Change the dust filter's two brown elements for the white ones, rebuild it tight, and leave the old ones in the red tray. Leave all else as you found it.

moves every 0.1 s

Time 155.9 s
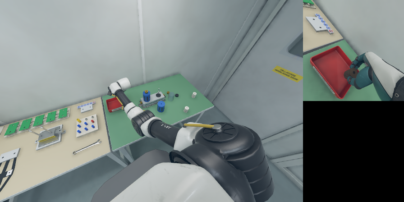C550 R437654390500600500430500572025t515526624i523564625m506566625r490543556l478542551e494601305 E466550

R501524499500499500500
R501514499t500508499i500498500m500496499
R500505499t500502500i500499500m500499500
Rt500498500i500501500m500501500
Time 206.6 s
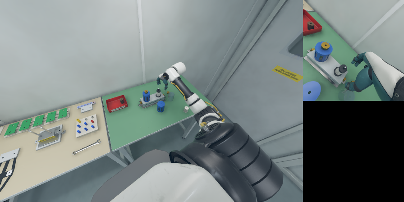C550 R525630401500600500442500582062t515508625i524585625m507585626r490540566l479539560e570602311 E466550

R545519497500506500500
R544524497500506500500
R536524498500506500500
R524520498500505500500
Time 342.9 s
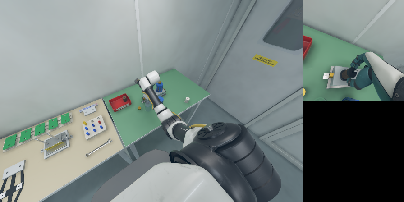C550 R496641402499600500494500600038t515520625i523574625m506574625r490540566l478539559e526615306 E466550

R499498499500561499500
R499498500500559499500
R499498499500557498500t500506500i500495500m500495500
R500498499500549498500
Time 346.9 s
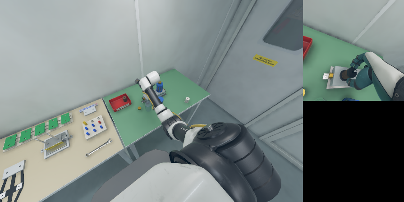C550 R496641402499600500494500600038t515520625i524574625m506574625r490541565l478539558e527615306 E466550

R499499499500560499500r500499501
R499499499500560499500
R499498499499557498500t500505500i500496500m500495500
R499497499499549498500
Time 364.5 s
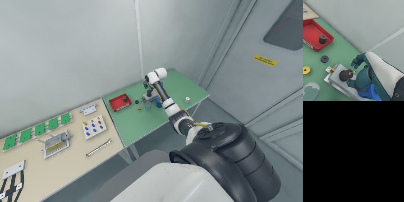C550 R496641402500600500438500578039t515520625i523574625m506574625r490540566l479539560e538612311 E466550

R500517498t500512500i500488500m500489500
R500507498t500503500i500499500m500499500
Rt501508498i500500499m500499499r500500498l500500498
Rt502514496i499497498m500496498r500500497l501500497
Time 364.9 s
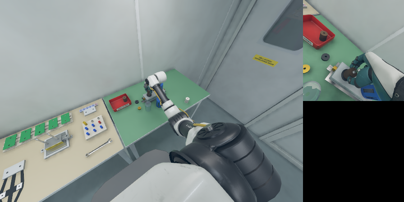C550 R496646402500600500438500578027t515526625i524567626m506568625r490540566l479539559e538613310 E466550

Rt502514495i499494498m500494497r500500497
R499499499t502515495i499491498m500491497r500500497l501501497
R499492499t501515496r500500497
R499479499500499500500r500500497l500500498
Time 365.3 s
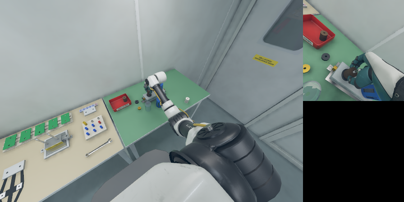C550 R496646401500600500438500578024t515527624i524566625m506567625r490540562l479540555e538613310 E466550

R499466499500497500500i499493498r500500497l500500498
R500458499500496500500
R500457499500495500500m500493498r500501497l500501498
R499457499500495500500
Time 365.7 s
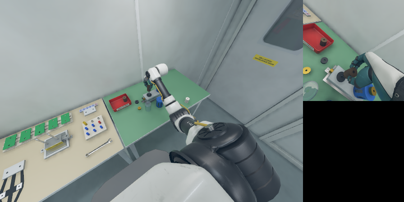C550 R496631402500600500434500575024t515527624i524566625m506567625r490540559l479540553e539609314 E466550

R494466497500495500500
R484477495500496500500r500501499l500501499
R470491491500495500500
R456503487500494500500
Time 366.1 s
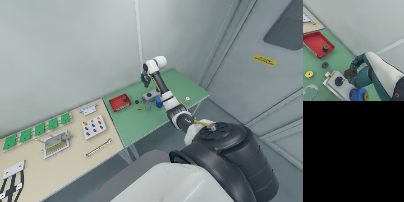C550 R489622400500600500429500570024t515527624i524566625m506567625r490541557l478541552e533606317 E466550

R447512485500493500500r499501499l500500499
R443517485500492500500
R444519485500492500500
R445521485500492500500
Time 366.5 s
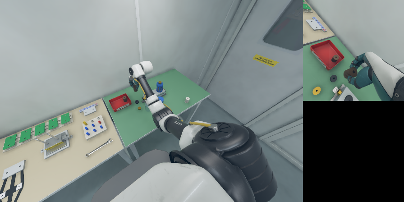C550 R467629395500600500422500562024t515527624i524566625m506567625r490542556l478541551e515607312 E466550

R446523485500492500500
R446524485501492500500
R449524486501492500500
R453524487501493500500
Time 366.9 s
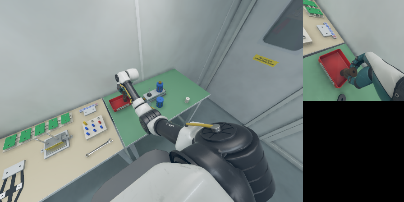C550 R445639389500600500415501553024t515527624i524566625m506567625r490542556l478541551e500603308 E466550

R464523489500494500500
R478522493501496501500
R490524496501497501500
R497529498500497500500
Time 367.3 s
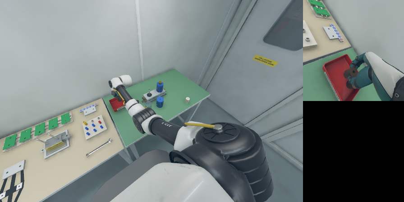C550 R435650386500600500411500547024t515527624i524566625m506567625r490542556l478541551e495600307 E466550

R500527499500498500500
R501520499
R500510498t500508498i499496499m500496498
R499503498t501500500i500499500m500499500
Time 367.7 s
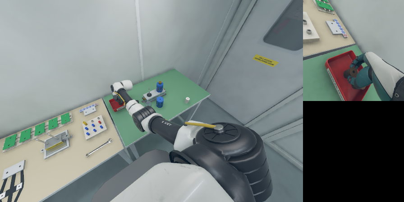C550 R434659386500600500411500545024t515527624i524566625m506567625r490542556l478541551e495598308 E466550

Rt500498500i500502500m500502500
Rt500496500i500505500m500505500
Rt500495500i500506500m500506500r500499502l500499501
Rr501497503l501497503
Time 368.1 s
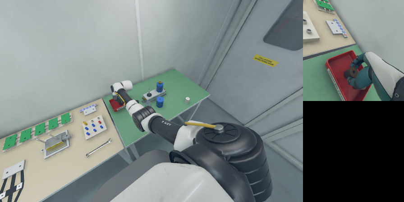C550 R434660386500600500411500545033t515523624i524571625m506572625r490542557l478541551e494598309 E466550

R500498499r500499506l501498505
R500496499t500497500i500503500m500502500r500499504
R500485499r500500503
R502472499r500500502l500500502
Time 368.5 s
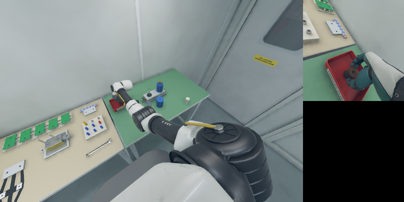C550 R434658386500600500411500545040t515519624i524575625m506575625r490540562l479539556e495599308 E466550

R511465498r500500502
R523465499r500500502l500500502
R540469500500501500500r500500502
R552474501r500500502l501500502
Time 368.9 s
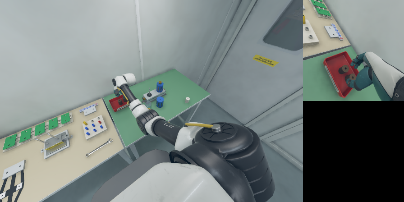C550 R444644387500600501411500546042t515519624i524575625m506575625r490540564l478539558e501604307 E466550

R559481501
R561484502499501500500
R561488501
R562490501500501500500
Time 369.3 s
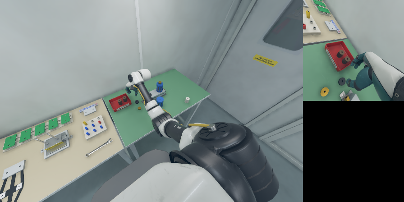C550 R468638388500600500412499547042t515519624i524575625m506575625r490540566l479539559e520612308 E466550

R561492501
R561493501499501499500
R562494502
R562495502500501500500
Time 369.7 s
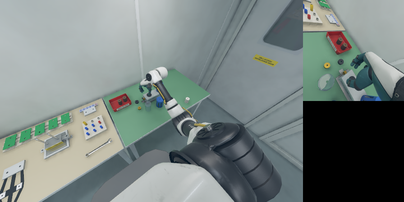C550 R494635389500600500412500548042t515518624i524575625m506575625r490540566l479539559e546612310 E466550

R562497502
R561498501500501500500
R561499501
R562500501499501500500
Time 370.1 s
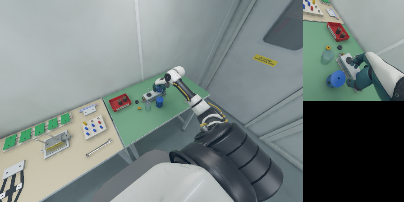C550 R519635390500600501413500549042t515518624i524575625m506575625r490540566l479539559e576600309 E466550

R561502501
R561503502500501500500
R561504502500502500500
R561506502
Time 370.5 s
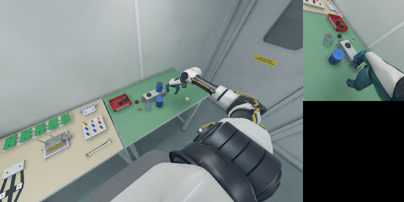C550 R545637391500600500414500550042t515518624i524575625m506575625r490540566l479539559e596576307 E466550

R561509502500501500500
R559512502500501500500
R554517501500501500500
R546521500500501500500
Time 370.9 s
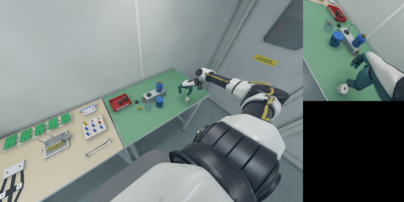C550 R570643393500600500415500552042t515518624i524575625m506575625r490540566l479539559e600566308 E466550

R530521499
R515518498
R504510498
hold
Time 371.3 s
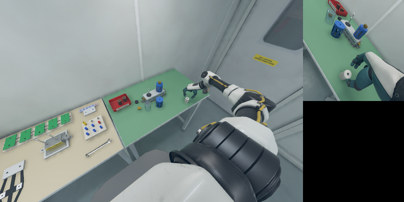C550 R579651393499600500415499552042t515518624i524575625m506575625r490540566l479539559e597575307 E466550

hold
hold
R499498498
R499504499
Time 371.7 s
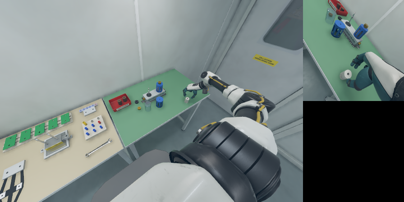C550 R579651393500600500415500552042t515518624i524575625m506575625r490540566l479539559e597575307 E466550

R499515499
R498522499t500512500i500488500m500489500
R497520499m500488500
R498512499t500511500i499489500m500489500
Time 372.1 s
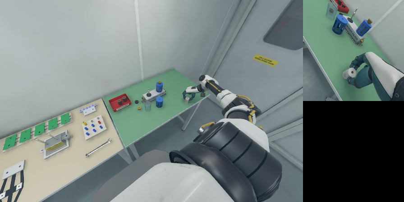C550 R578660393500600500415500552026t515525625i524566626m506566626r490540566l479539559e592583308 E466550

R498505498t500504498i499500499m500499499
Rt501511497i499499499m500498498r500500497l500500498
Rt502517495i499496498m500496497
Rt502515496i499494499r500500497l501500497
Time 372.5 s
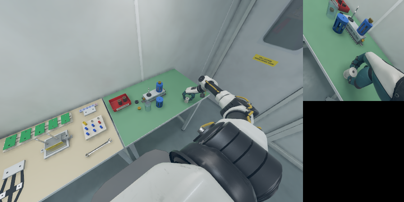C550 R579660393500600500415500552024t515527624i524566625m506567625r490540563l479539557e591584308 E466550

R499497499t502515496i499493498m500493498r500500497l501501497
R498488499500501500500r500500497
R495477499500502500500t501514496r500500497l500500498
R483468501500503500500r500500497l500500498
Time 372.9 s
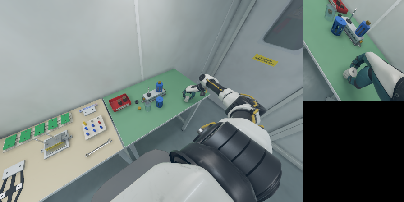C550 R577655393500600500416500554024t515528624i524566625m506567625r490540560l479540554e594580307 E466550

R468467502500504500500
R454468503500506500500r500501498l500501498
R447470503500507500500
R443473505500507500500
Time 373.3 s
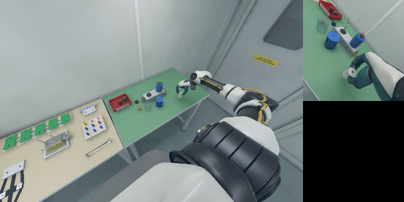C550 R558642395500600500420500561024t515528624i524566625m506567625r490541558l479540552e598573307 E466550

R441475505500507500500r499501499l500501499
R441476506500507501500
R441477506500507501500
R440478506500507500500r500501499
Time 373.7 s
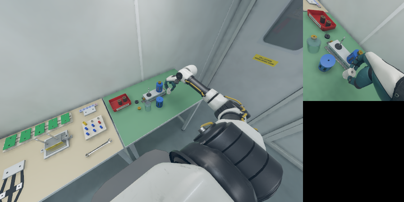C550 R534633398499600500427500568024t515528624i524567625m506567625r490541557l478541551e587589309 E466550

R441479506501507499500
R440480506501507499500
R440481505500507500500
R444484505500506500500
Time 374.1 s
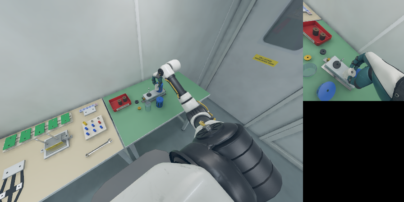C550 R510625400499600500434500575024t515528624i524567625m506567625r490542556l478541551e560605314 E466550

R452487504500505499500
R463492503501504500500
R477496501501503500500
R489499499
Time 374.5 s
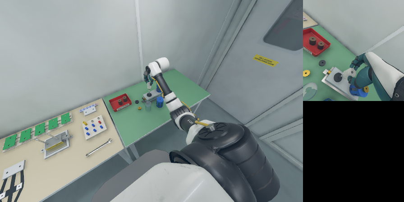C550 R497623402500600500438500579024t515528624i524567625m506567625r490542556l478541551e540607316 E466550

hold
R500498499
hold
hold
R500499498
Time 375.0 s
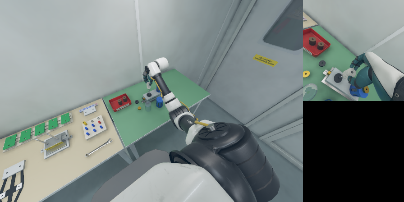C550 R496623402500600500438500579024t515528624i524567625m506567625r490542556l478541551e538607316 E466550

R501500498501500501500
R501503498
R501506498
R500510499
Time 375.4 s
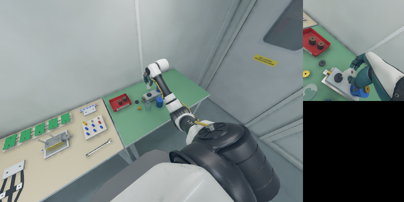C550 R496625402499600501438499579024t515528624i524567625m506567625r490542556l478541551e539608315 E466550

R499513499
R499520499
R499527498t500514497r500501499
R500530498
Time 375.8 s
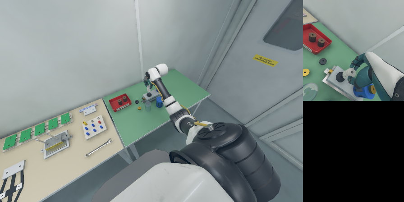C550 R496634402499600501438499579024t515528624i524567625m506567625r490542556l478541551e539610312 E466550

R500528498
R500521498
R500513499t501510497i499495499m500495498
R500505499t500504499i500498499m500498499
